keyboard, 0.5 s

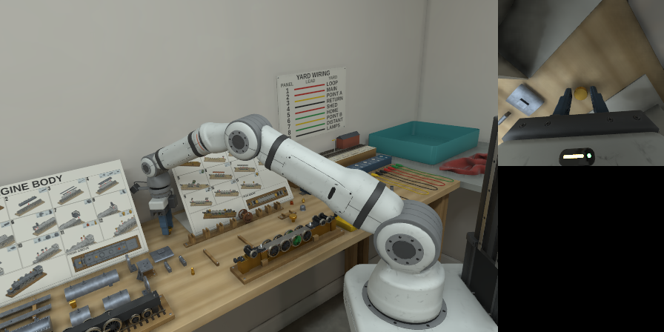R -316 519 940, 0 100 0, 7 0 100, 35. Base. Camera 1403, -3 33 94, 100 9 0

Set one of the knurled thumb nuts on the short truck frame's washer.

> r6 x35
